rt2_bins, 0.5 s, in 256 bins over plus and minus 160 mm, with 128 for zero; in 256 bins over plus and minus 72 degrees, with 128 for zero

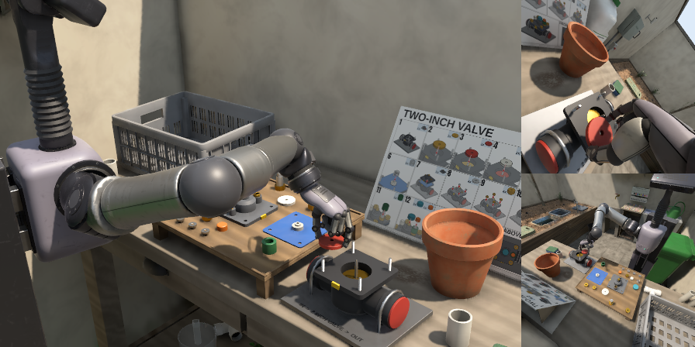R 460 -322 147, 0 0 -100, 39 -92 0, 30, tips 13 10 105, 13 68 105, 5 37 52, -8 36 47. Base. Camera -179 -1133 768, 47 78 -42, 85 -53 -4

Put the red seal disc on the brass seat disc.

0 140 101 118 128 127 133 206 128 128 128 128 128 128 128 128 128 128 128 128 128 128 128
